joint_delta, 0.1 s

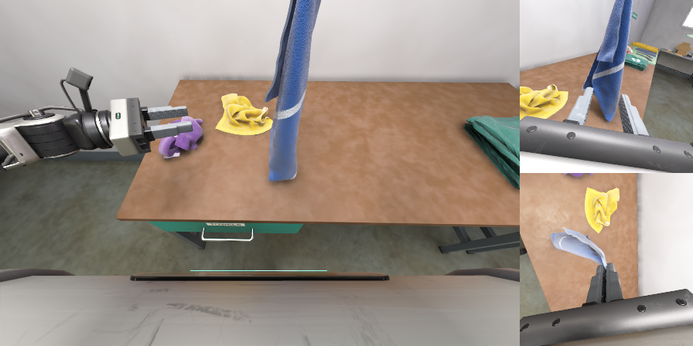R joints 148 20 -118 79 -55 80 134, 492 -87 1347, 44 6 -90, 89 9 45, 3. L joints 78 83 -101 123 2 25 -112, 401 161 1088, 40 -90 -17, -91 -41 0, 42. Torso joints 479. Base. Head 0 58. Camera 109 0 1338, 53 0 -85, 0 -100 0

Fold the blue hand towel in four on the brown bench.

R500500500499501501500498 B500500500 E500500
